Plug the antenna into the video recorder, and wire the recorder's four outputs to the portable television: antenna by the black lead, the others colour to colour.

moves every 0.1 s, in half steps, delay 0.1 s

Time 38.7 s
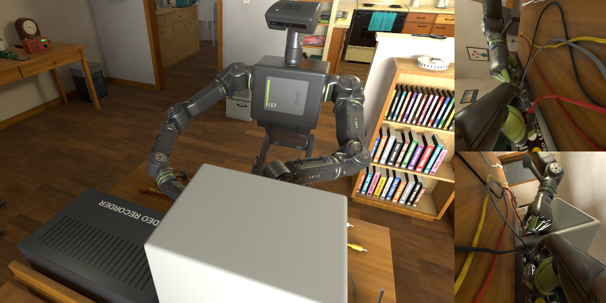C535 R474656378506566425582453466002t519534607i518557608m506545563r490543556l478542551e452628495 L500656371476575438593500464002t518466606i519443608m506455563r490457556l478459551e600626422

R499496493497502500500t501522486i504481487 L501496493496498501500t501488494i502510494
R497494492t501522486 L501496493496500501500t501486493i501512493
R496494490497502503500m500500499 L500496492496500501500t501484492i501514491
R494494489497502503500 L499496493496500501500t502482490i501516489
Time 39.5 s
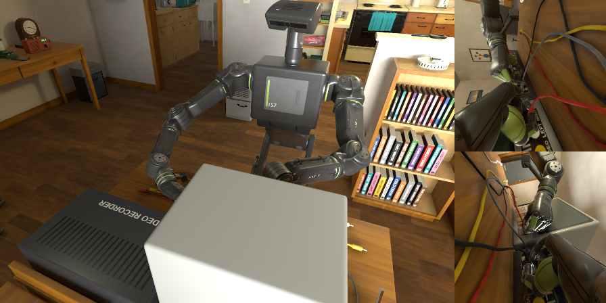C535 R473655377504564423581453466002t521534607i519557607m506545562r490543556l478542551e453629494 L499655369475571434593500464001t519466607i519443607m506455563r490457556l478459551e600626423

R496496487 L499496487i504519487
R496496487 L499498484
R496496487 L500498486
R497496486 L500498489
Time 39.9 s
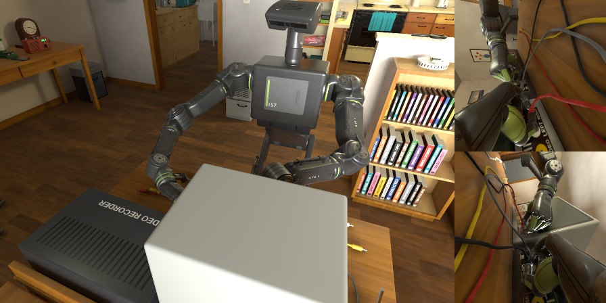C535 R472655376504564423581453466002t521534607i519557607m506545562r490543556l478542551e454629493 L499655368475570433593499464001t519466607i519443607m506455563r490457556l478459551e599626423

L499498487
hold
hold
R499498487 L500498489
R497498486
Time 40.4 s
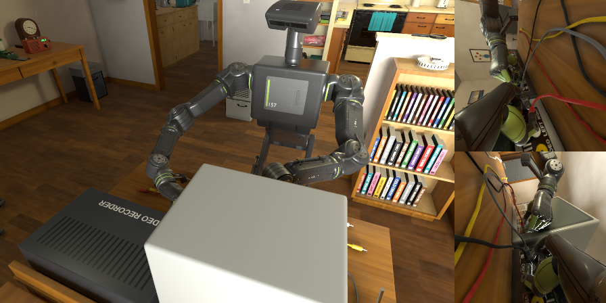C535 R472655375504563423581453466002t521534607i519557607m506545562r490543556l478542551e454629492 L499655368475570433593499464001t520466607i519443607m506455563r490457556l478459551e599626423

hold
R496496487
hold
Rt498522485
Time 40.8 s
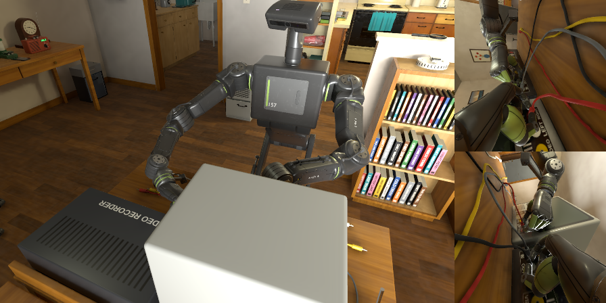C535 R472655375504564423581453466002t521534607i519557607m506545562r490543556l478542551e455629492 L499655368475570433593499464001t520466607i519443607m506455563r490457556l478459551e599626423

hold
R497498492499502501500t498523484
R497498494493504504500i504480487 L501498493t500477485i504520486
R500496497486508506500 L504498499
R499496499484510507500t498524483 L506498503
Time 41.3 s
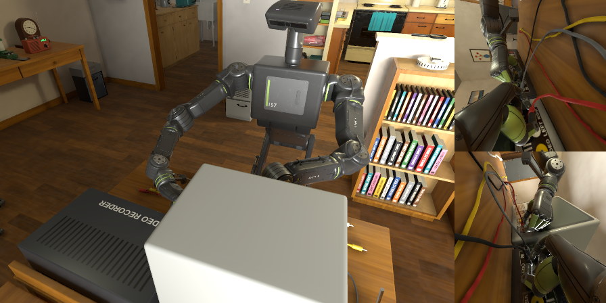C535 R472655375502561421582453466001t520534607i519557607m506545562r490543556l478542551e454631494 L499655368475570433593499464001t520466607i519443608m506455563r490457556l478459551e600626422

R496494499486508506500 L506498506
R496492496
R494492491 L504498504t501482488i504517488r500500499l500499499
R494492489497502503500 Li504518487
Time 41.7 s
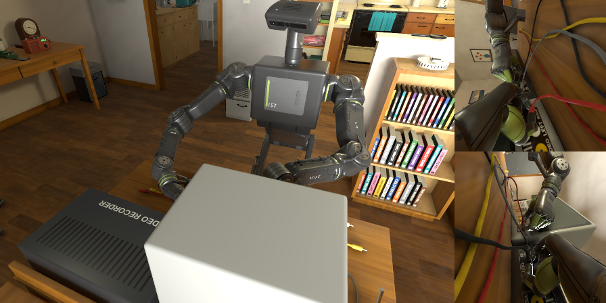C535 R472655375497555417581453466001t519535607i519557608m506545562r490543556l478542551e454634496 L499655368475569433593499464001t518465607i519443609m506455563r490457556l478459551e601627422

R493492487 Lt502480486i505520485
R494494489 Lt502478484i505521483
R496492490t501523484i505479485
R494492489 Ll501501501
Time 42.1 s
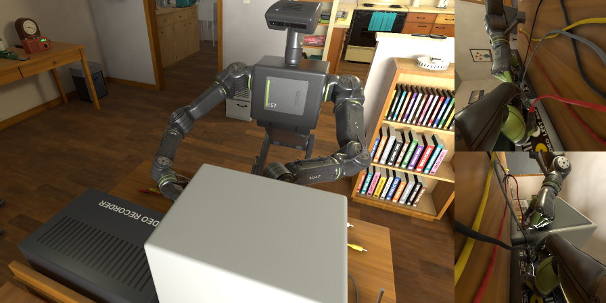C535 R471655374496554416582453466001t518535607i518557608m506545562r490543556l478542551e455634495 L499655368475569433593499464001t517465607i518443609m506455563r490457555l478458550e601627422

R493492487 Lr500500501
hold
hold
R496494493
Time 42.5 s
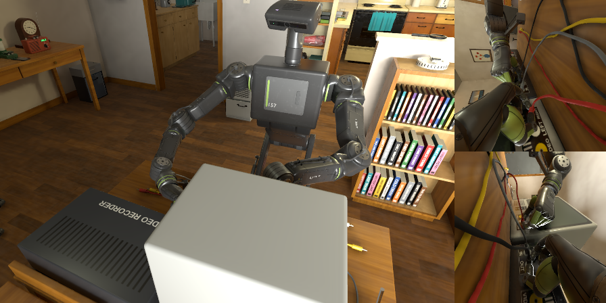C535 R471655373496554416582453466001t518535606i518557608m506545562r490543556l478542551e455634494 L499655368475569433593499464000t517464607i518443609m506455563r490457556l478459551e601627422

R497494497
R500494500500502500500
R501494504 L503498506
R503494508
Re494494503
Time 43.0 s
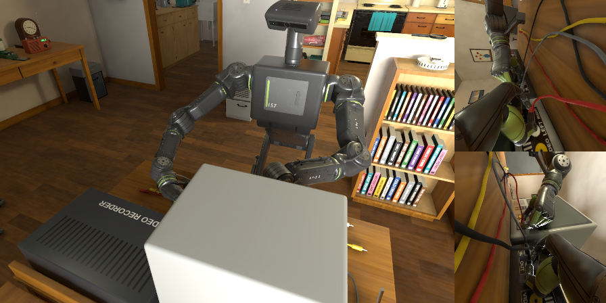C535 R471655373496554416581453466001t517535607i518557609m506545562r490543556l478542551e455634496 L499655368475570433593499464000t517464607i518443609m506455563r490457556l478459551e601627422

Rt502522484i505478483
hold
hold
hold
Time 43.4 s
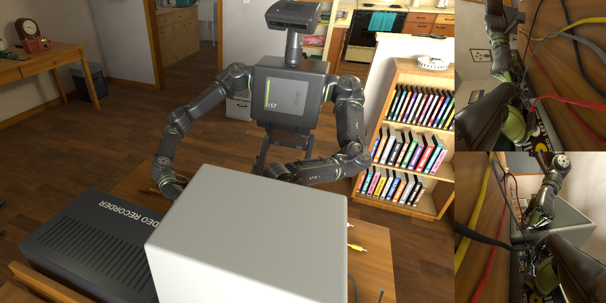C535 R471655373496554416581453466000t516536607i519557609m506545562r490543556l478542551e454633496 L499655368475570433593499464000t517464607i518443609m506455563r490457556l478459551e601627422

R503496503t500512493i502488492 L503498503t501488493i502512492
R501494504t500501500i500499500 L501498501t501500500i500501500
R503486514t500498500i500502500 L503492506t500502500i500498500
R503480525503500500500t501495500i500504500 L508484514t500505501i500496500
R501478533511502497500t501493500i500507500m500499503r500499502l500499501 L520470528500494503500t500506501i499493500m500501503r500501502l500501501
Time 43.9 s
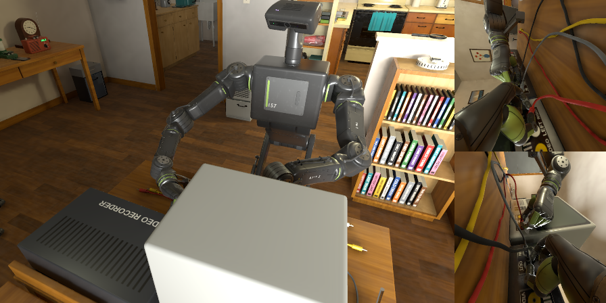C535 R471653375496555416581453466002t516535606i518558609m506545562r490543556l478542551e452632499 L500654369475570433593499464002t517466607i518442609m506455563r490457556l478459551e602626422

R500478534521504493500t501497500i500505499m500499507r500497503l501498505 L534462540501486501500t500503499i499496499m500501507r500500504l501503503e544496493
R497480534527506490500i500502499m500498507r500498506l500499503 L552466536503482500500i500498499m500502507r500501503l501502505
R491482534531506489500m500500506r500499504l501499505 L566478524503478500500i500500499m500500506r500503504
R484486532534508486500m500500505l501499504 L573490517503476500500m500500505r500502504l500500502
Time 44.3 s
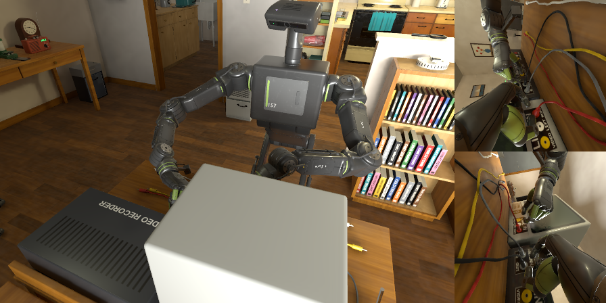C535 R470650383496568427578456455008t517531606i518564608m506543569r490540561l478540554e444619503 L509647376482570431597500475008t517470606i518437608m506457570r490458560l479461555e613627421

R482488532533512487500r500500502e482436510 L575496513503476500500t500502500i500498500r500502504l500500502
R476490538527518490500m500500502r500500502l500500502e480436520 L574496509503476500500r500500502
R469492542523526494500t500498500i499501500r500500502l500500502 L576496509503478500500t500501500i500499500r500500502l500500502
R467494544518530499500r500500502 L575496510503478500500
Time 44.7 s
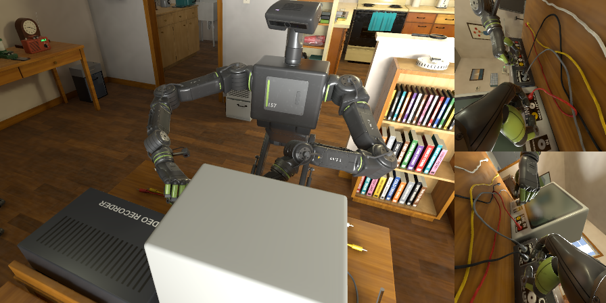C535 R464649391495583444568462437008t517531606i518564608m506543574r490540563l479539559e440605507 L525647378494571430600501493010t517471606i518435608m506457574r490460564l478461558e626629423

R466492542516532501500r500500502 L575496510503476500500r500500502l501500502
R470494538513530504500m500500501r500500502 L568498509503478500500
R476496535508526506500e499446518 L561498507503480500500
R476500535508526509500e494488523 L564498507503480500500
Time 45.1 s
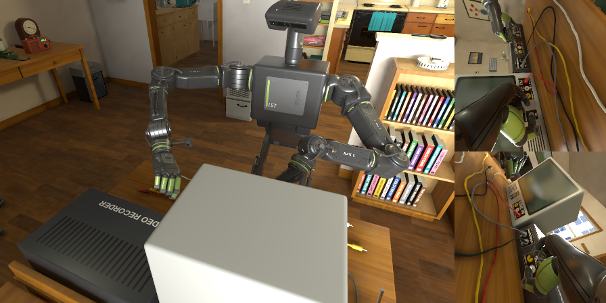C535 R456648400481588456552471420010t517529606i517565608m507543574r490540566l479539560e438590513 L541646380505573432600502509010t517471606i518435608m506457574r490460566l479461560e636631425

R472500537510530513500e490518530 L568500509501480499500
R470498538507534516500 L572500510501478499500
R470498538506532520500 L575500510503476500500
R470496535506530520500 L575500510503476500500
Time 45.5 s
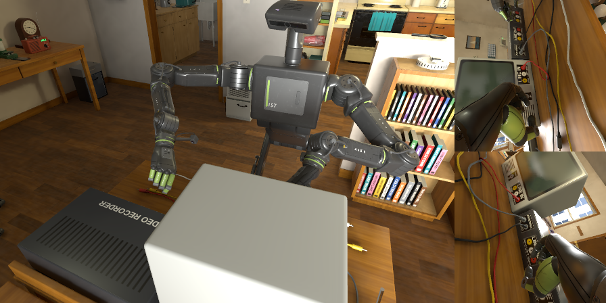C535 R449648409464587467535480409010t517529606i517565608m507543574r490540566l479539560e436594519 L557646382516574434597501525010t517471606i518435608m506457574r490460566l479461560e646630429

R472498534507530521500 L576500509503476500500
R470502535508530520500 L575502510503476500500
R472504537510530518500 L575502510503476500500
R474510534511528517500 L575504510503476500500
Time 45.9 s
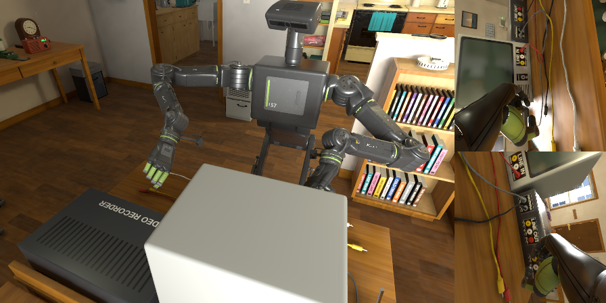C535 R441648417445581482515489402010t517529606i517565608m507543574r490540566l479539560e436594520 L574647384527575440590501543010t517471606i518435608m506457574r490460566l479461560e657629434

R482520524513526513500 L574506509503476500500
R487526516511522509500 L562518509503478500500
R493526510508516506500 L542532506503482500500
R497522506506512503500 L525538503501488499500
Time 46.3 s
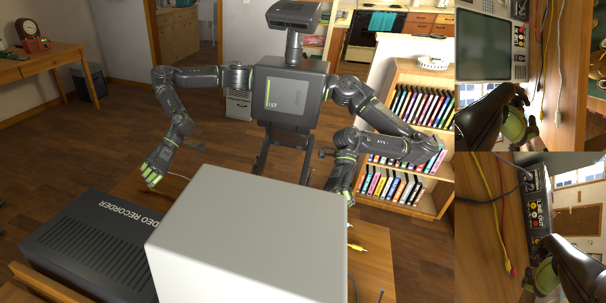C535 R437653423436577499498497400010t517529606i517565608m507543574r490540566l479539560e437596515 L589651386537577447582500558010t517471606i518435608m506457574r490460566l479461560e665628440

R500518503e504500484 L510530501500494500500
R501512501 L501518501
R500504500500500500500
L500502503
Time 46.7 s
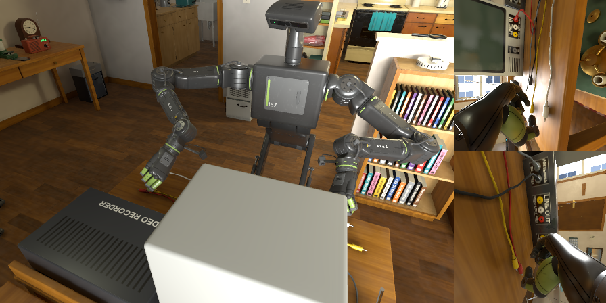C535 R437657423436576503494499400010t517529606i517565608m507543574r490540566l479539560e438596513 L591657386539577449579500561010t517471606i518435608m506457574r490460566l479461560e665629441

R501498501
L501498501
hold
hold
R491502511500502500500 L501500501
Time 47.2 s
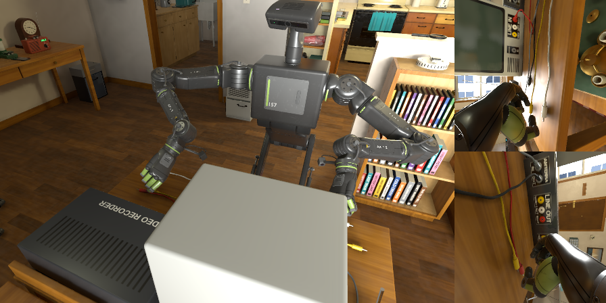C535 R437657423436576503494499400010t517529606i517565608m507543574r490540566l479539560e438596513 L591657386539577449579500561010t517471606i518435608m506457574r490460566l479461560e666629441

R480506520 L500504503500498500500
R473508524500504500500 L500506503
R472508525500504500500 L499506501
R472508528500504500500 L500506500
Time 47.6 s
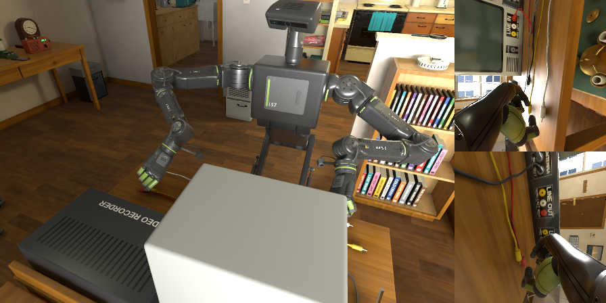C535 R431659428436577505491499400010t517529606i517565608m507543574r490540566l479539560e437597517 L591658386539577449579500562010t517471606i518435608m506457574r490460566l479461560e665630441

R473510527500504500500 L501506501
R479516521 L501506501
R484520516 L501506501499498499500
R491518508 L500506503
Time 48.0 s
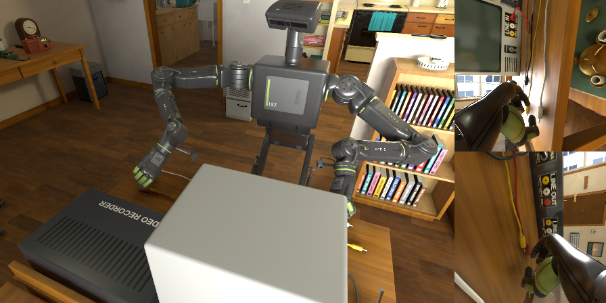C535 R426663432436577506490500401010t517529606i517565608m507543574r490540566l479539560e436599522 L591660386540576449578500562010t517471606i518435608m506457574r490460566l479461560e665630442

R497516503 L501506501
R501512496i500501500 L501506501
R501512490 L500508500
R504512484 L497508500
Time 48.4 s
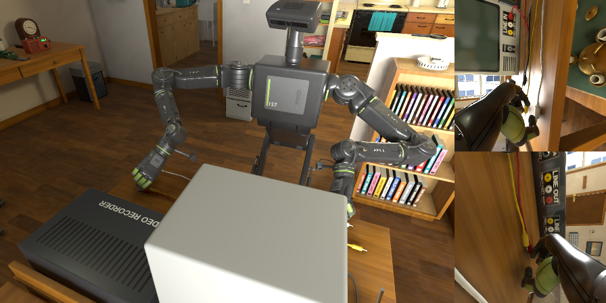C535 R426664431436576505489498401009t517529606i518563607m507543574r490540566l479539560e436600521 L591662387540576449578500562010t517471606i518435608m506457574r490460566l479461560e665631442

R507512482504500499500 L499508499500498500500
R517512480i499503502e506496469 L499508499
R523514480 L499508499
R527514482i499505503 L500508500
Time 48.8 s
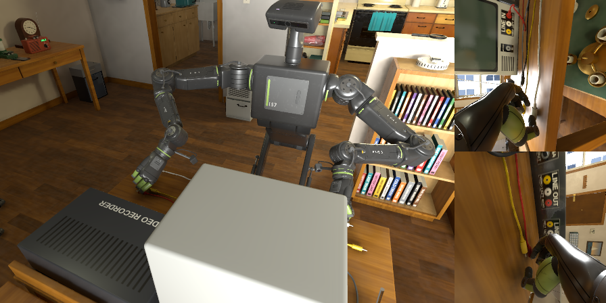C535 R428663427436577506489498401009t517529606i518563606m507543574r490540566l479539560e437599516 L591664387541576450578500563010t517471606i518435608m506457574r490460566l479461560e664633442

R528514486i499505503 L500506500
R531514489i499505503 L499506499
R530512490 L499506499
R523502489i500501501
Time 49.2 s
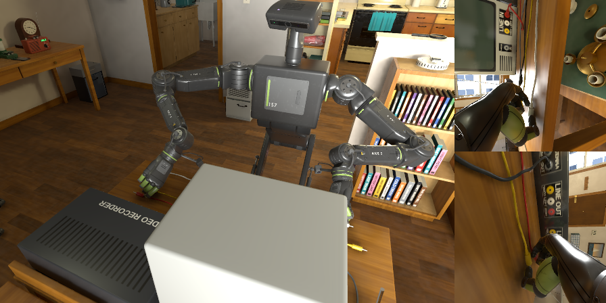C535 R434665424436577506489500401011t517529606i517567609m507543575r490540566l479539560e438600512 L591665386541576450578500563010t517471606i518435608m506457574r490460566l479461560e664633443

R520502494 L501502501
R513502499
R508502500i500499500
hold
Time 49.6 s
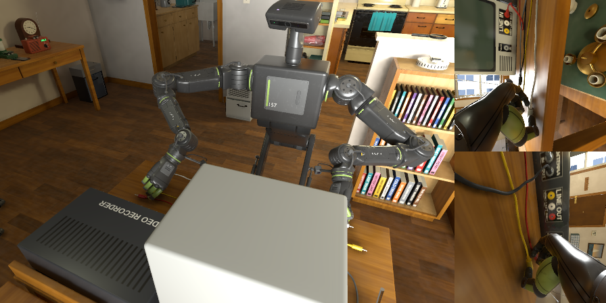C535 R437665423436577507489499401011t517529606i517567609m507543575r490540566l479539560e439600510 L591665386541576449578500563010t517471606i518435607m506457574r490460566l479461560e664633443

Ri500498500 Lt501501501
Ri500498499
hold
hold
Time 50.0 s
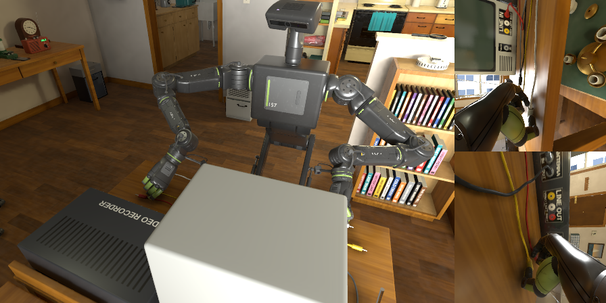C535 R437665423436577507489500401011t517529606i517566608m507543575r490540566l479539560e439600509 L591665386541576450578500563010t517471606i518435607m506457574r490460566l479461560e664633443

Ri500498500
Li499499501
Rt501504500i501494500 Lt501496501i500504501
hold
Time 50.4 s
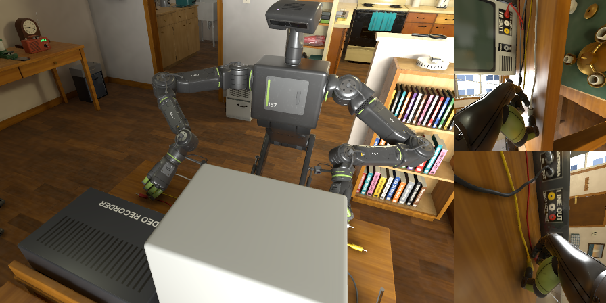C535 R437665423436577507489500401009t517529606i517564608m507543575r490540566l479539560e439600509 L591665386540576449578500563009t517471606i518436608m506457574r490460566l479461560e664633443

R500500503i501494500 Lt501496500i501505500
Rt500502500i501494500 L501502501t501497500i501506500
Rt500502500i501494500
Rt500502500i501494500 Lt500498500i500501500
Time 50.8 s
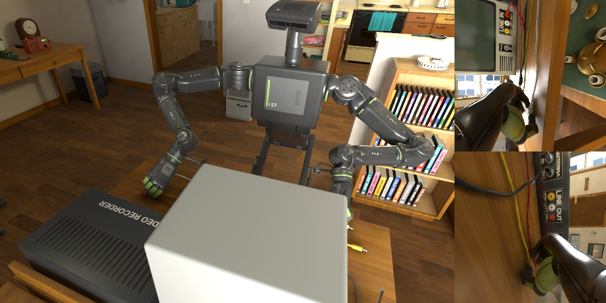C535 R437665423436577507489500401003t518533607i518558609m507543575r490540566l479539560e439600509 L591665386540576449578501563003t517467607i518441608m506457574r490460566l479461560e664633443

Rt500501499i500497498 L503502503t500499498i500503498r500499499l500500499
R501500504t500506497i501493496m500500497r500501498l500500498 L503500503t501494496i501507495m500500497r500500497l500500498
R501498504t501511494i502489493r500500497l501500497 L500496503t501491495i502511494l501500497
R503488503t501512494i502488494m500500497r500500497 L499488504t501493496i501507496m500500497r500500497
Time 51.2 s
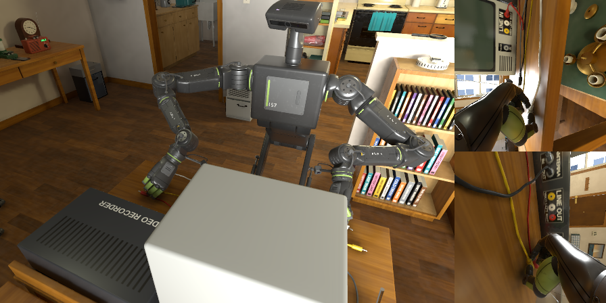C535 R437665423436577507489500401001t517533607i518557608m507543572r490540564l479539558e439600510 L591665386541576450578500563001t517466606i519443607m507457571r490460564l479461558e664633442

R506478500500498500500t501510495i502490495m500500497r500500497l501501497 L496478504500502500500t501495498i501505499m500500497r500500497l501499497e499488490
R510466496500492500500t501507497i501493497m500500497r500500497e499482504 L490468504500508503500t501496498i501504499m500500497r500500497e501488493
R514460494500486500500t501506497m500500497r500500497l500500498e497478508 L487462507500514506500m500500497r500500497l500500498e508482497
R517464494500482500500m500500497r500500497l500500498e497482511 L486466508500516508500m500500497r500500497l500500498e514478500
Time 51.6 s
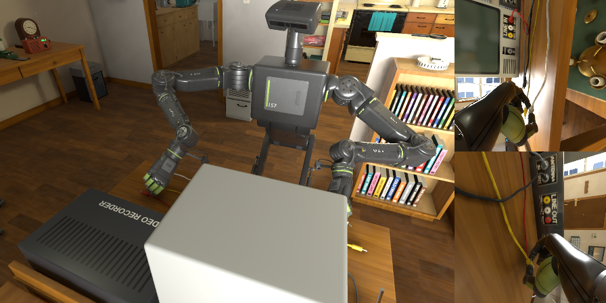C535 R439659422436577503495500400001t517533607i519556608m507543569r490540561l479540555e438597511 L588659387536577448581502558001t518466606i519443607m507457568r490460560l479460555e665630441

R516472496500482500500m500500497l500500498 L487472507500514508500t500495497i500505498m500500497l500500498
R508484497m500500497r500501497l500501498 L493482504500508506500
L497492503m500499498r500499498l500499498
Rm500501498l500501498
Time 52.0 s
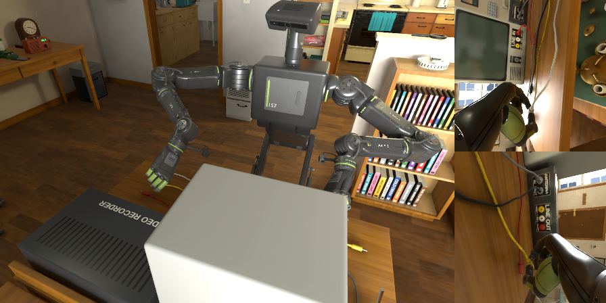C535 R441656421436577498503500400001t517533607i519556608m507543565r490541557l479541552e438595512 L586656388529578445585505553001t517466606i518443608m507456565r490460558l479460552e667628442

R501498501m500501498r499501499
Lm500499499r499499499l500499499
hold
R501496501501498499500m500501499r500502499 L499498501500502500500
R504490496501490499500 L483492497500508503500r500498499
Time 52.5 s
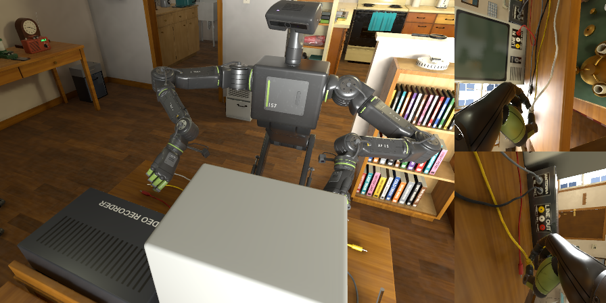C535 R441656421436577498504501400002t517533607i519556608m507545563r490542556l478541551e438595513 L586656388529579445585505552002t517466606i518443608m507455563r490459556l478459551e667628442

R509484489500482500500 L465486493499514507500
R513478482499476499500 L445478490500522511500
R517474477500468497500 L431474490500528514500
R518474473501466499500 L426474488499528516500t501494497i501506497
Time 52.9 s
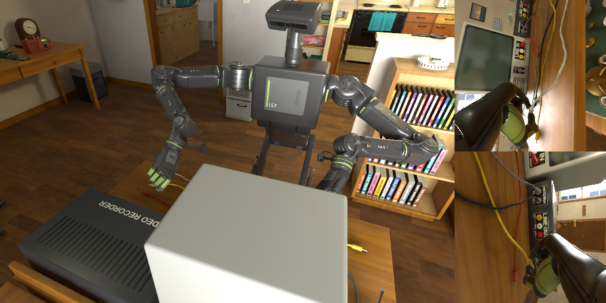C535 R444652416439578487522501402002t517533607i519556608m507545562r490543556l478541551e438593514 L574652386514580442592511538002t517466606i518443608m507455563r490457556l478459551e662629438

R520478472501466499500t501507496i501493496 L425476487499530516500t501493497i501507497
R523482472500464497500t501509495i501492495 L424484486499530516500t501492496i501508496
R523484472500464497500t502510495i502490495e504480493 L421490486499530516500t502490495i502509495
R523488469501466499500t501511494i502489494e506484486 L422496487499530516500t502489494i502510494
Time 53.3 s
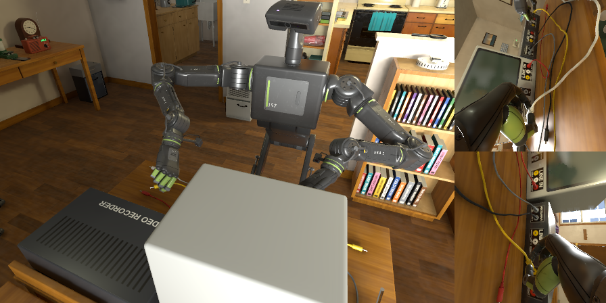C535 R449648409445579472547501412002t517534607i519556608m507545562r490543556l478541551e438590513 L556649382492580441596522517002t517466606i518443608m507455563r490457556l478459551e654631433

R524492468500466500500t502512493i502488493e507488482 L424498486499530516500t501488494i502511494
R524498468499464499500t502513493i502488492 L421500486500530517500
R524496468500464497500 L421500486500530517500
R521496468501466499500 L424500486499530516500
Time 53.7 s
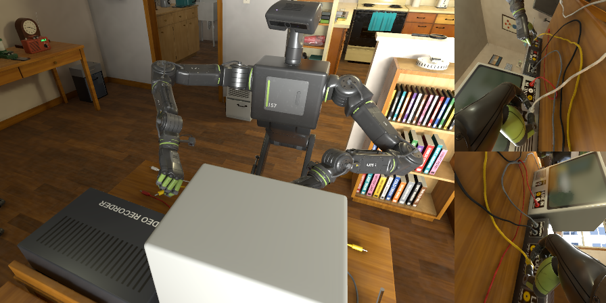C535 R454648401456580459569501427002t517533607i518556609m507545562r490543556l478541551e440588509 L537649379469578445594534495002t517466606i518443608m507455563r490457556l478459551e644632429

R521500468500466500500 L424500486499530516500
R521504468499466499500 L424500486499528516500
R520508469501464499500 L424502486499528516500
R516512473501466499500 L434512484499524513500t502490495i502509495m500500499
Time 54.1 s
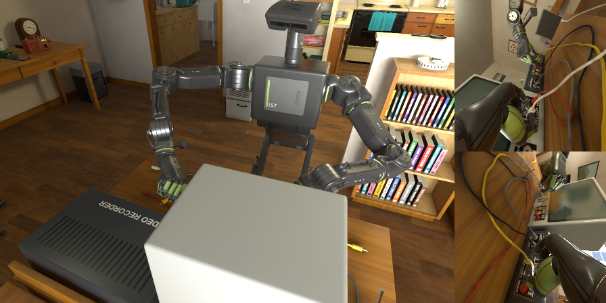C535 R459649393469581450585501448002t517533607i518556609m507545562r490543556l478541551e442595502 L519649376449573454586544475002t517466606i518443608m507455563r490457556l478459551e630631424

R511516477499472499500 L448520481499516507500t502488494i502510494
R506520483499484499500 L469526486499510504500t502488493i502511493
R501520487500494500500 L489524489t502490495i502509495
R500512492t501509495i502491494 L499514493t502491495i502508495
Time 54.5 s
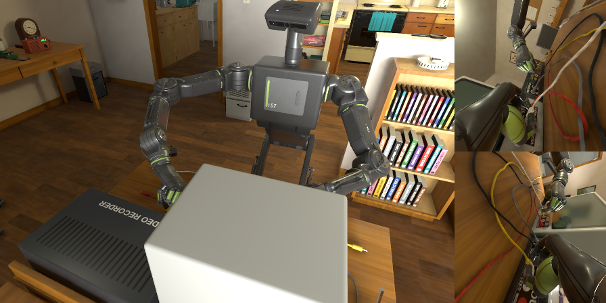C535 R460654388477581446592499460002t517533607i518556609m507545562r490543556l478541551e445602496 L510655372443571458582547467002t518466607i518443608m507455562r490457556l478459551e618636425

R501504496t500506496i501494496 L500502497t501494497i501505497
R501498499499500501500 L500498500
L500498500i500505498
Rt501506497
